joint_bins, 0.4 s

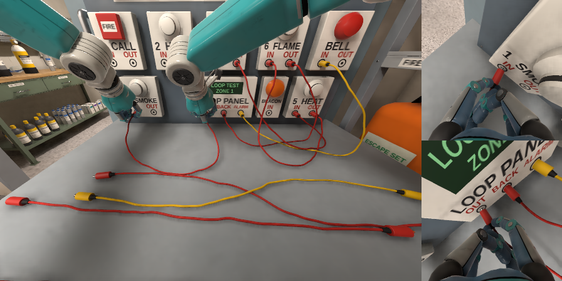R joints 94 3 -104 52 64 -63 -98, 617 17 67, 63 -16 -76, -78 -9 -62, 0, tips 0 24 80, 8 0 123, 0 -5 97, -9 0 123. L joints 98 45 -124 89 56 -40 -94, 622 272 67, 60 12 -79, 80 -13 59, 0, tips 0 -24 80, 5 0 124, 0 5 97, -12 0 124. Torso joints 471. Base. Head 0 32. Camera 165 0 246, 85 0 -53, 0 -100 0

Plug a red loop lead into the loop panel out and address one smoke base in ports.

127 128 128 126 128 129 126 0 128 128 128 128 128 128 128 128 128 128 128 128 128 128 128 127 129 129 126 0 128 128 128 128 128 128 128 128 128 128 128 128 128 128 128 128 128 128
